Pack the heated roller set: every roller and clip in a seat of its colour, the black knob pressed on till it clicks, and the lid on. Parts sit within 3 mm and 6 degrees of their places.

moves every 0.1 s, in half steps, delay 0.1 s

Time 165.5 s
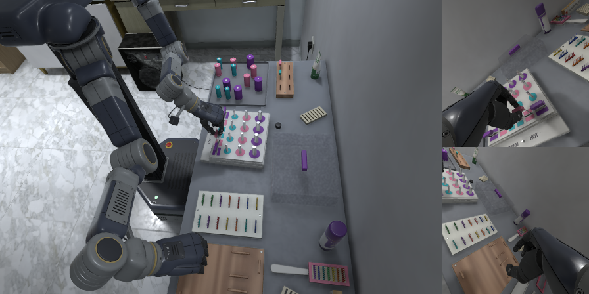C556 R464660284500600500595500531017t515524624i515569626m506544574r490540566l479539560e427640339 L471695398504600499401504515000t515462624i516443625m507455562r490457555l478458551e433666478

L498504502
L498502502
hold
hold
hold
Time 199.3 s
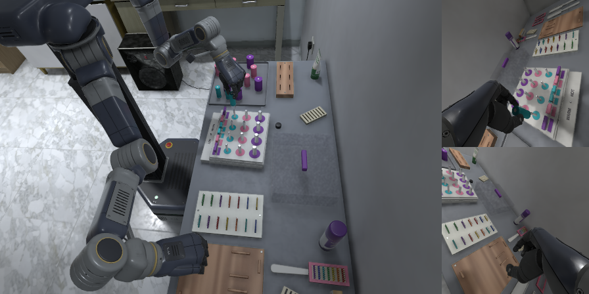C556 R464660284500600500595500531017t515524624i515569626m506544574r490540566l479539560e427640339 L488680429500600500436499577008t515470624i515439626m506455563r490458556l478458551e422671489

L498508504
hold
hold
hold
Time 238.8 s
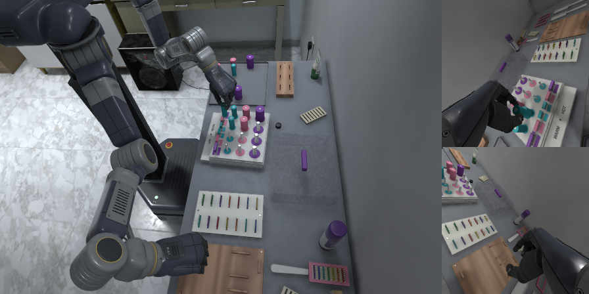C556 R464660284500600500595500531017t515524624i515569626m506544574r490540566l479539560e427640339 L480678414500600500430500571007t515469624i515438625m507455563r490458557l478459551e423671486

L510512428
L507526458
L500532486
L498522502
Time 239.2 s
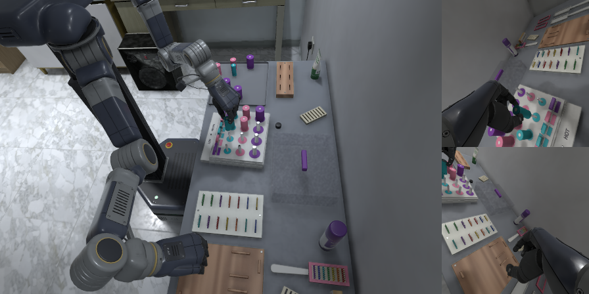C556 R464660284500600500595500531017t515524624i515569626m506544574r490540566l479539560e427640339 L483681401500600501430500571007t515469624i515438625m507455563r490458556l478458551e429667477

L498508504
hold
hold
hold
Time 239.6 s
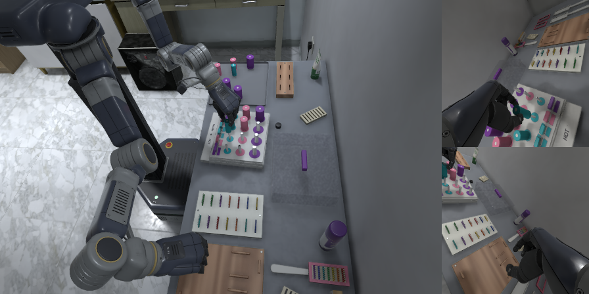C556 R464660284500600500595500531017t515524624i515569626m506544574r490540566l479539560e427640339 L483683401500600500430500571007t515469624i515438625m507455563r490458556l478458551e428668479

hold
hold
L500502502
L500506502
L498510502
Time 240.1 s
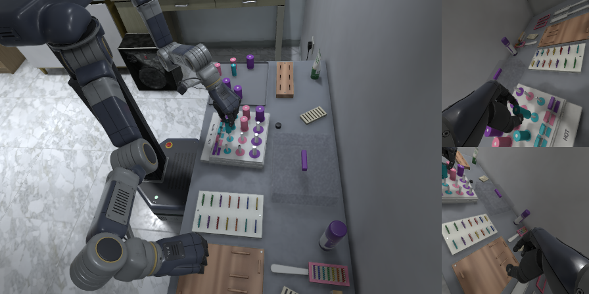C556 R464660284500600500595500531017t515524624i515569626m506544574r490540566l479539560e427640339 L483684401500600500430500571007t515469624i515438625m507455563r490458556l478458551e428668479

L498514502
L498526502
L498538504
L498540502
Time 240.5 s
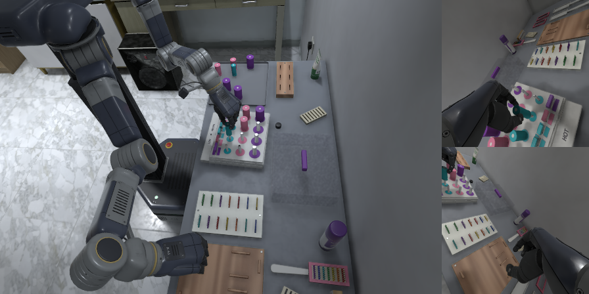C556 R464660284500600500595500531017t515524624i515569626m506544574r490540566l479539560e427640339 L483689401500600500430500571007t515469624i515438625m507455563r490458556l478458551e427669480

L498536502
L498522502
L500510502
hold
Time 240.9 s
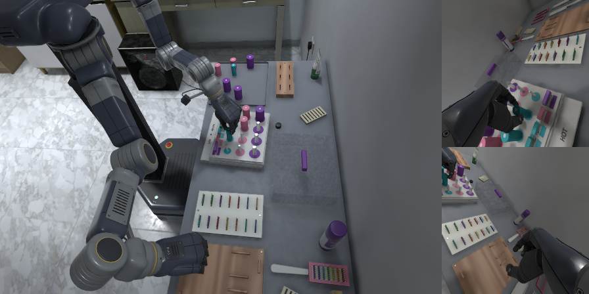C556 R464660284500600500595500531017t515524624i515569626m506544574r490540566l479539560e427640339 L483695401500600500430500571007t515469624i515438625m507455563r490458556l478458551e426670482

L498500502
hold
hold
Lt500491498i501509498
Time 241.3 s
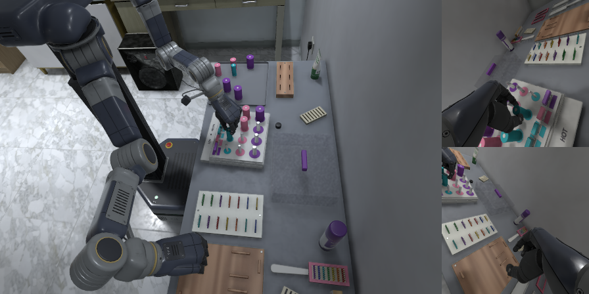C556 R464660284500600500595500531017t515524624i515569626m506544574r490540566l479539560e427640339 L483696401500600500430500571007t515469624i515438625m507455563r490458556l478458551e425670483

Lt500499500i500501500
Lt500502500i500499500
Lt500503500i500497500
Lt500503500i500496500
L498494502t500504500i500496500m500500502r500501502l500501502
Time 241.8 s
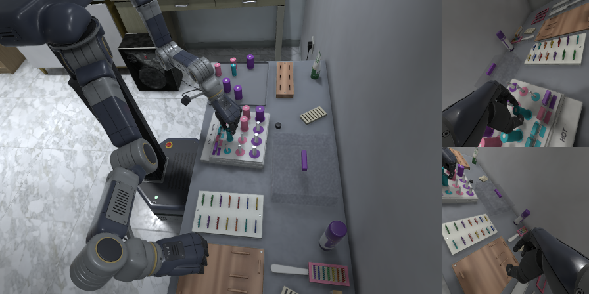C556 R464660284500600500595500531017t515524624i515569626m506544574r490540566l479539560e427640339 L483696401500600500430500571011t515471625i515436626m507455563r490458556l478458551e425670483

L498478502t500503500m500499504r500500504l500501504
L498458508m500502508r500501503l500501503e502496484
L501444532500498500500m500501507r500501506l501502503
L503446558m500501505l501502503
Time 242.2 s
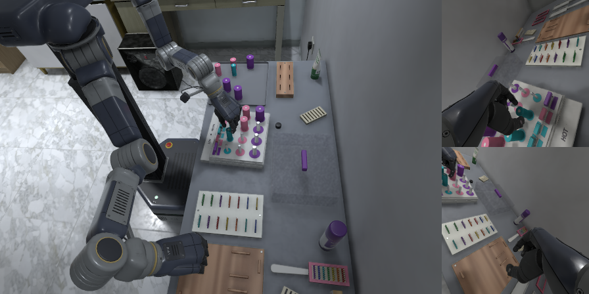C556 R464660284500600500595500531017t515524624i515569626m506544574r490540566l479539560e427640339 L483691401500600500430500571016t515475624i515432626m507455567r490459560l478460555e426669481

L504472584500498500500m500500503r500500505l501501503
L505500600500498500500r500500502
L505514604500498500500m499500502r500500502l500500502
L505516604500498500500
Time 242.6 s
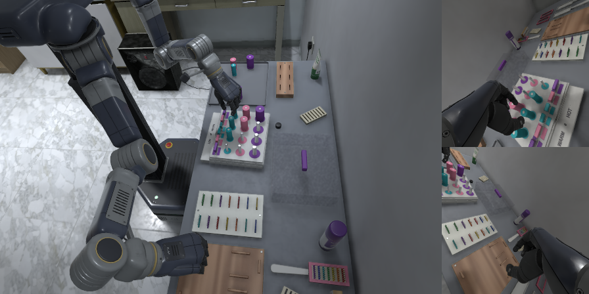C556 R464660284500600500595500531017t515524624i515569626m506544574r490540566l479539560e427640339 L484685418500600500429500570016t515475624i515432626m507457573r490460565l479461558e422672488

L505516604502498500500
L503514604502496500500m500500501
L503514604
L505516604500498500500
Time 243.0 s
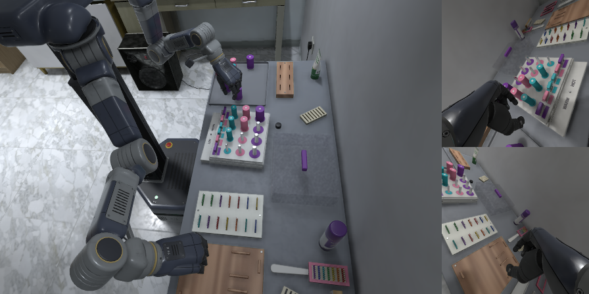C556 R464660284500600500595500531017t515524624i515569626m506544574r490540566l479539560e427640339 L485688441500600500427500568016t515475624i515432626m506457574r490460566l478461559e412673499

L505516604500498500500
L505516604
L505516604500498500500
L505514604500496500500
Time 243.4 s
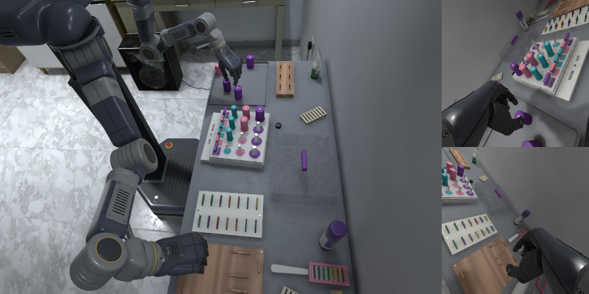C556 R464660284500600500595500531017t515524624i515569626m506544574r490540566l479539560e427640339 L487692463500600500426501567016t515475624i515432626m506457574r490460566l478461559e402673504

L505514604
L503516604502498502500
L505516602
L506516594500498500500
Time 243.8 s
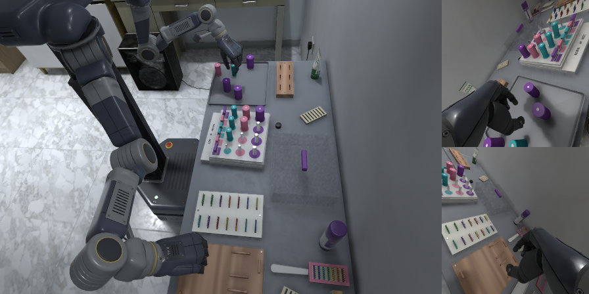C556 R464660284500600500595500531017t515524624i515569626m506544574r490540566l479539560e427640339 L488695486500600500425500566016t515475624i515432626m506457574r490460566l478461559e399672503

L502518570
L501518542502498500500
L499512520
hold
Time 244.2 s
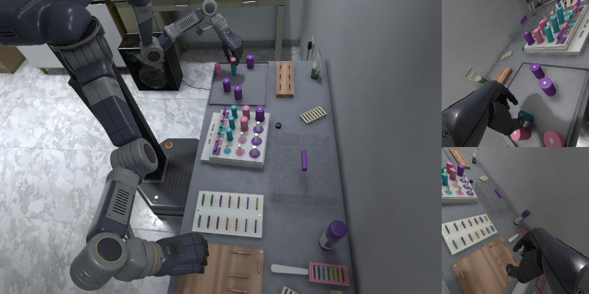C556 R464660284500600500595500531017t515524624i515569626m506544574r490540566l479539560e427640339 L489699502500600500424500565016t515475624i515432626m506457574r490460566l478461559e403673500

hold
L498500502
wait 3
L498508502
L498518502
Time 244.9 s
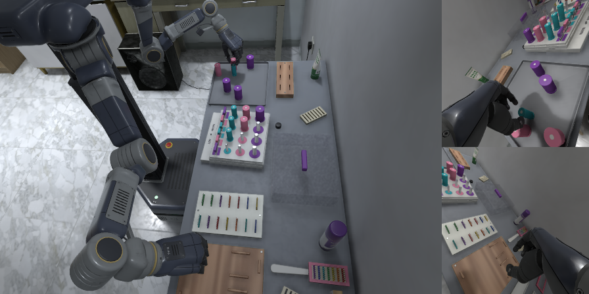C556 R464660284500600500595500531017t515524624i515569626m506544574r490540566l479539560e427640339 L489700502500600500424500565016t515475624i515432626m506457574r490460566l478461559e403673500

L498524502
L498526502
L500520502
L500510502
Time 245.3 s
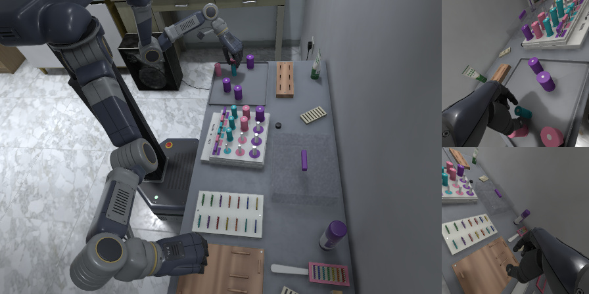C556 R464660284500600500595500531017t515524624i515569626m506544574r490540566l479539560e427640339 L489705502500600500424500565016t515475624i515432626m506457574r490460566l478461559e401673500

hold
hold
hold
Lt500494500i500506500
hold
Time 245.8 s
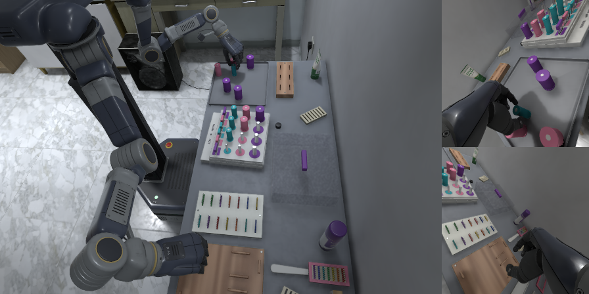C556 R464660284500600500595500531017t515524624i515569626m506544574r490540566l479539560e427640339 L489706502500600500424500565016t515475624i515432626m506457574r490460566l478461559e401673500

Li500507500
Li500505500
Lt501494498i501508498m500500499r500500499
L498496502t501487496i502513495m500500497r500500497l501499498
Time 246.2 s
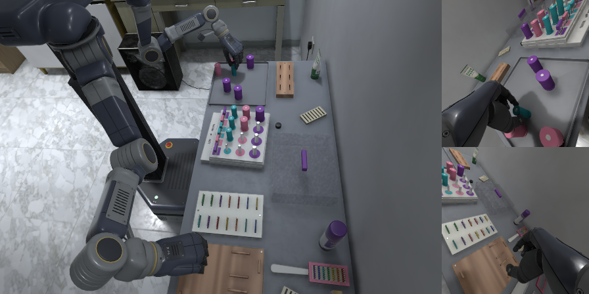C556 R464660284500600500595500531017t515524624i515569626m506544574r490540566l479539560e427640339 L489706502500600500424500565009t515471625i515437626m506457574r490460566l478461559e401673500

L498478500t502482494i503517493
L498458496m500500497r500500497l501499497
L497440476t502482494m500500497r500500497
L493430450m500500497l501500498
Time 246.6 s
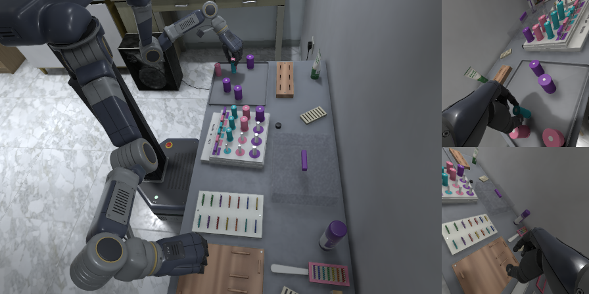C556 R464660284500600500595500531017t515524624i515569626m506544574r490540566l479539560e427640339 L489700501500600500424500564007t515470624i516439625m506456571r490460563l479460557e402673500

L492444426500502500500m500500497r500500497l500500498
L492464410
L490476402498502500500t502483495m500500497r500499497l500500498
L490478402498504500500
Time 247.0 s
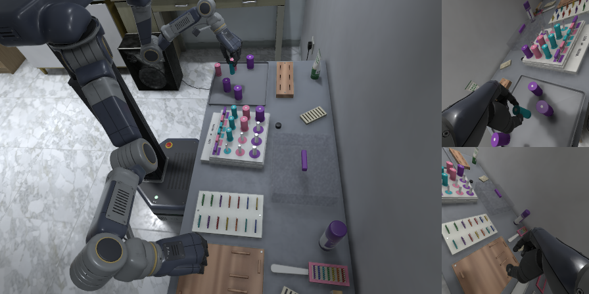C556 R464660284500600500595500531017t515524624i515569626m506544574r490540566l479539560e427640339 L488689484500600501424500565007t515469624i516438625m506456568r490460560l479460554e402673501

L490480402m500500497r500499497l500499498
L491480400498502500500
L491478400498502500500m500500497r500499498l500499498
L490478402
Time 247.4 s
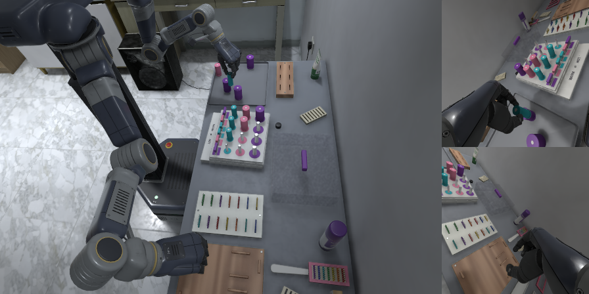C556 R464660284500600500595500531017t515524624i515569626m506544574r490540566l479539560e427640339 L486685461500600500426500567007t515469624i516438625m506456565r490459557l478459552e405673502

L490480402500502500500
L490478402500504500500t503483495m500499499r499499499l500499500
L490478402e541494455
L490478402498502500500
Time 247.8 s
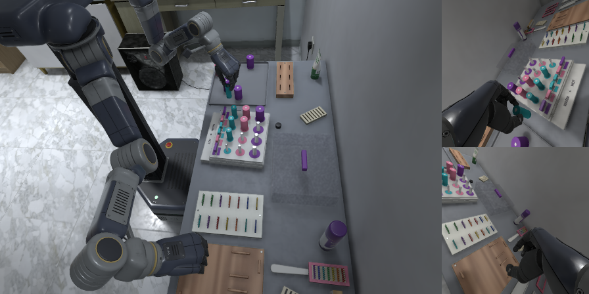C556 R464660284500600500595500531017t515524624i515569626m506544574r490540566l479539560e427640339 L484680439500600501427499568007t515469624i516438625m506456563r490458556l478459551e415673497

L488478402
L490480404498502498500
L490478402
L490478402500502500500
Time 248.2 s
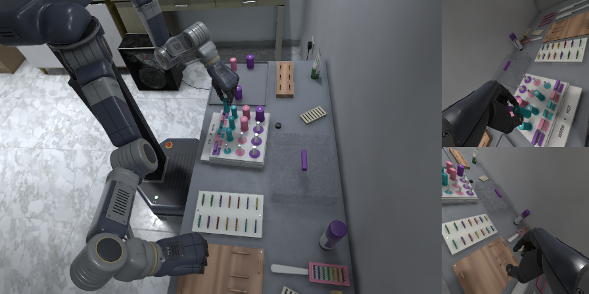C556 R464660284500600500595500531017t515524624i515569626m506544574r490540566l479539560e427640339 L482676416500600500428500569008t515470624i516439625m506455562r489457556l478458551e424670485

L490480402500504500500
L490488404
L490516418
L492544436498502500500
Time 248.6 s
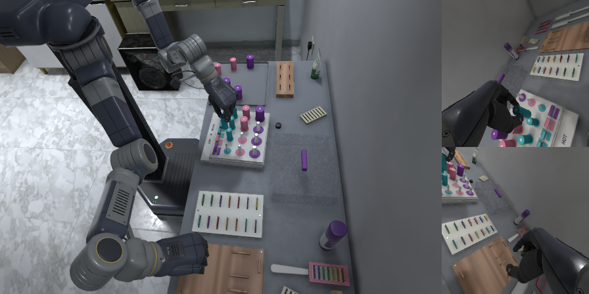C556 R464660284500600500595500531017t515524624i515569626m506544574r490540566l479539560e427640339 L481673394500600501429499571008t515470624i516439625m506455562r489457556l478458551e431664471

L495550464
L498542490
L500526504
L500508504
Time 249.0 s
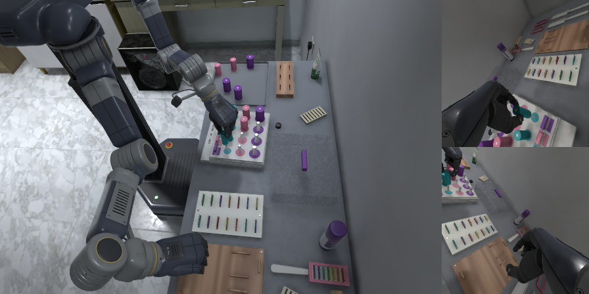C556 R464660284500600500595500531017t515524624i515569626m506544574r490540566l479539560e427640339 L480683387499600500430499571008t515470624i516439625m506455562r489457556l478458551e431663469

hold
hold
hold
L498502504
L500506506
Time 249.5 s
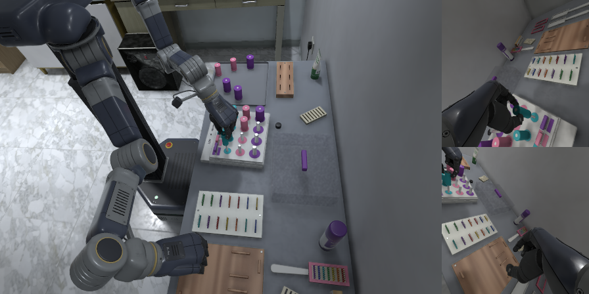C556 R464660284500600500595500531017t515524624i515569626m506544574r490540566l479539560e427640339 L480683387500600500430500571008t515470624i516439625m506455562r489457556l478458551e430664470

L500510504
L498514502
L498526502
L498538502
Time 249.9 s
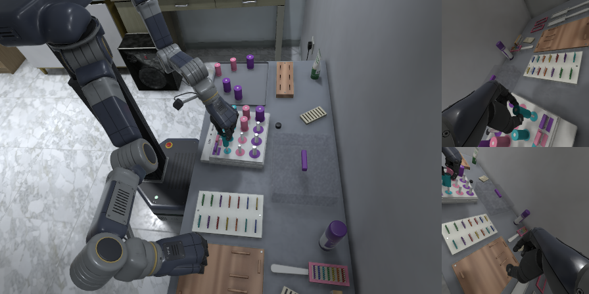C556 R464660284500600500595500531017t515524624i515569626m506544574r490540566l479539560e427640339 L480687387500600500430500571008t515470624i516439625m506455562r489457556l478458551e430664471

L498540502
L498536502
L498524502
L498512504
